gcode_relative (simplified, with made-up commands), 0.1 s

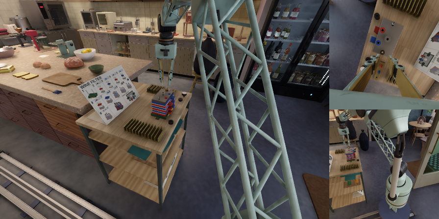R 908 -71 1046, 0 0 -100, 45 89 0, 33. Base. Head -16 37. Camera 63 186 1465, 77 -23 -60, -28 -96 0

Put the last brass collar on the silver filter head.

G91 G1 X6.9 Y0.5 Z-5.0 A-0.1 B0.1 C3.9 S32.8
